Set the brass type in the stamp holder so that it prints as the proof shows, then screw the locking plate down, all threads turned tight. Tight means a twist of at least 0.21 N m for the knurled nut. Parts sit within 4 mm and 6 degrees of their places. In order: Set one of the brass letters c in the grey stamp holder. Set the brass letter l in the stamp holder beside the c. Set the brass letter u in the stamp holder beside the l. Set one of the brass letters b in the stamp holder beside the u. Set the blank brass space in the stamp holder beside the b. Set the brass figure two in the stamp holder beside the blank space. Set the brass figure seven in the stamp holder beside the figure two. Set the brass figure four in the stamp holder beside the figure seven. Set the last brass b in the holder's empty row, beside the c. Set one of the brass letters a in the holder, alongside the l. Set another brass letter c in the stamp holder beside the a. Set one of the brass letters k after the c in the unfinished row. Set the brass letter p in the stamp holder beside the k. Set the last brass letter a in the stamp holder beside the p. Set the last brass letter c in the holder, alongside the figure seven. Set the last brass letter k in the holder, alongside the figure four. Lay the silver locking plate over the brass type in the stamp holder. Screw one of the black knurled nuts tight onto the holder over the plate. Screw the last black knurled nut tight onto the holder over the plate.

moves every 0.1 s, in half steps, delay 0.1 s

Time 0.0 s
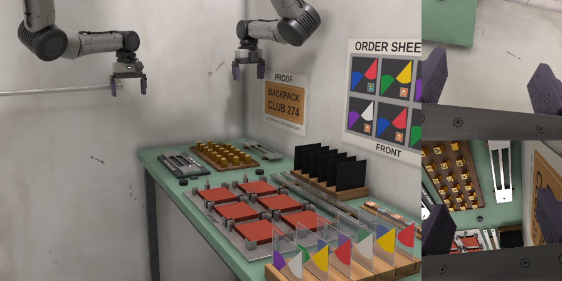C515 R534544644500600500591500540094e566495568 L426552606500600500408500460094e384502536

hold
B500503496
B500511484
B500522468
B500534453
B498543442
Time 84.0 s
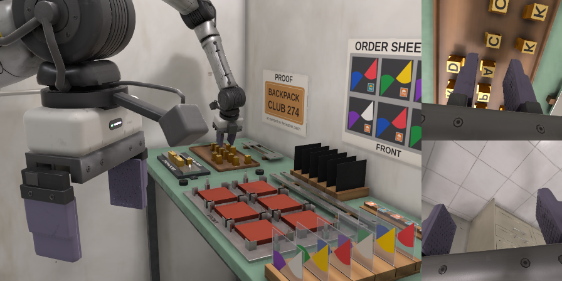C515 R477544333500600500467500406094e400519354 L510598609487594532592500539032e487481616

L498516498
L498530498
L498534500
L500530500
L500518500
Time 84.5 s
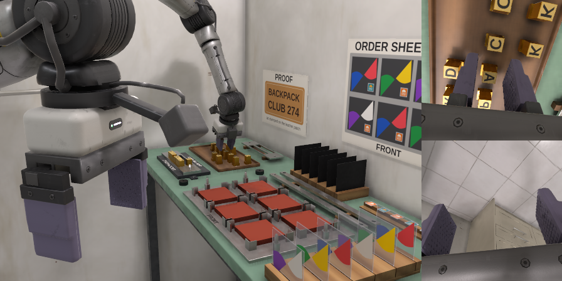C515 R477544333500600500467500406094e400519354 L510603609487594532592500538032e487486615

hold
hold
L500500500500500500468
hold
hold
hold
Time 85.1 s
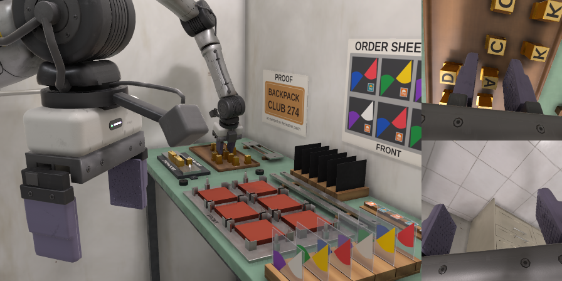C515 R477544333500600500467500406094e400519354 L510605609487594532592500538032e487488614

hold
hold
hold
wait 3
L500476500
L496452498
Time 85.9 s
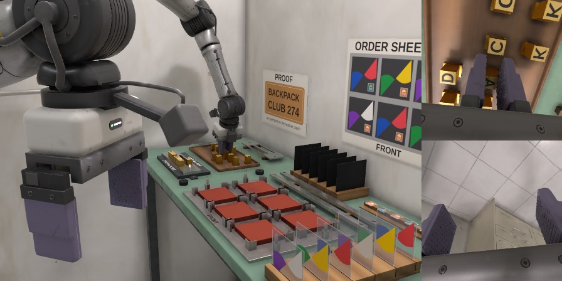C515 R477544333500600500467500406094e400519354 L510605609487594532592500538016e487488614

L477440486
L448446466
L423462450
L412476444500498500500
L408490439
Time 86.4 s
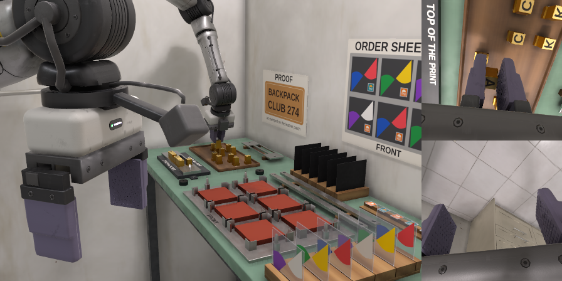C515 R477544333500600500467500406094e400519354 L502593604487594532592499538016e485476618

L408498439500498502500
L414508444
L425518451
L456530467e499542488
L487536483e505536486
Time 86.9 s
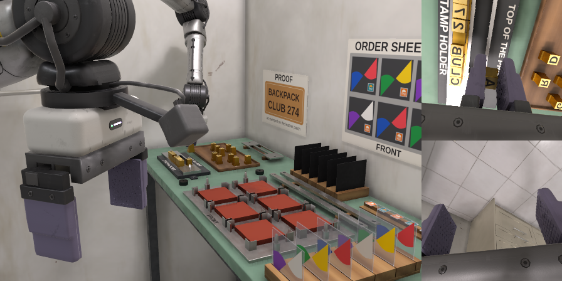C515 R477544333500600500467500406094e400519354 L477593587486594532592500540016e482482618

L504530494
L502522496
L500512498
hold
hold
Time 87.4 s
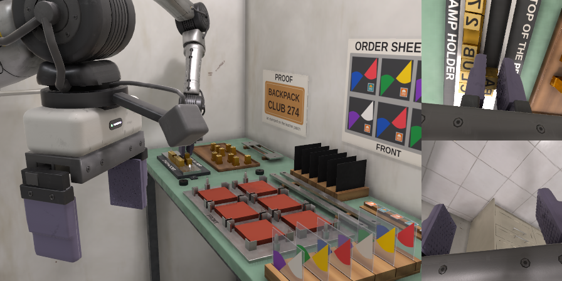C515 R477544333500600500467500406094e400519354 L475600585486594532592500540016e483489615

hold
L500504500
L502506500
L502510498
L502512498500498498500
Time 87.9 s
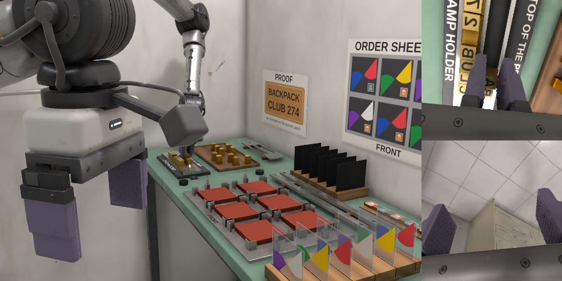C515 R477544333500600500467500406094e400519354 L476601585486594532592500540016e483489615

L500512496
L500510496500500500500
L502506498
L502504498
hold
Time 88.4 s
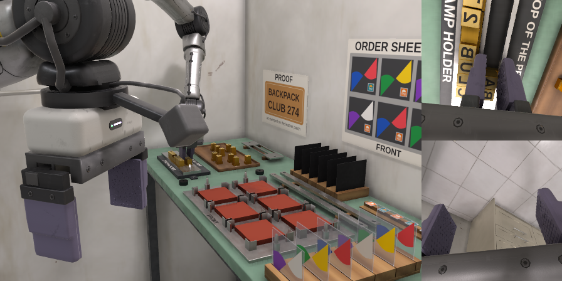C515 R477544333500600500467500406094e400519354 L476603584486594532592500540016e483492614

hold
hold
L500500500500500500510
L500500500500500500503
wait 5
L500478500
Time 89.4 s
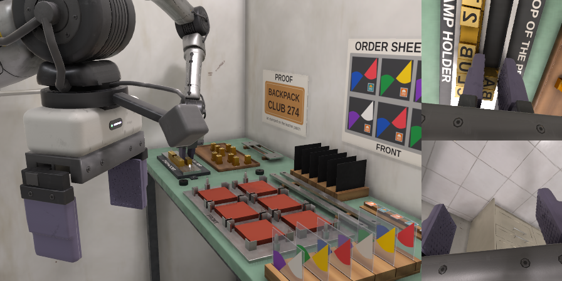C515 R477544333500600500467500406094e400519354 L476603584486594532592500540019e483492614

L504458502500500500513
L520454523
L539464545
L554478562
L561490570500502500500
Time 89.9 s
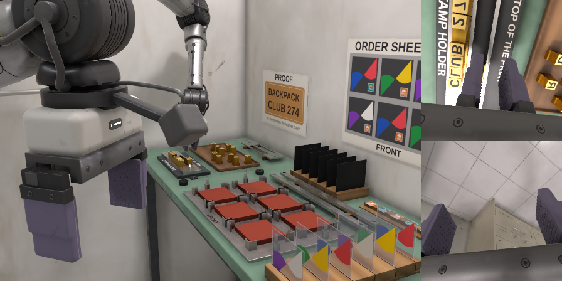C515 R477544333500600500467500406094e400519354 L480595589486594532592500540026e483483617

L565498573
L565504575
L565508575
L563510573
L554514562
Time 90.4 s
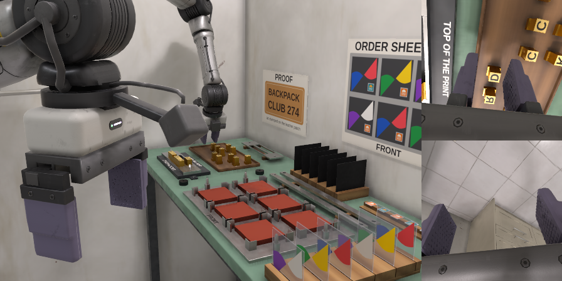C515 R477544333500600500467500406094e400519354 L497595608486594532592500539032e484476619

L543518547498502500500
L522514526
L507506509
hold
hold
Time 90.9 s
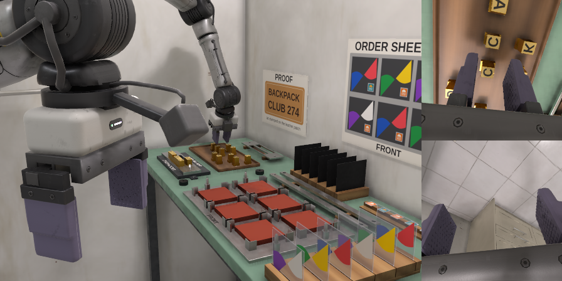C515 R477544333500600500467500406094e400519354 L506598618487594531592500539032e485478618

L498514500
L498530500
L498536498
L500530498
L500518500502500498500
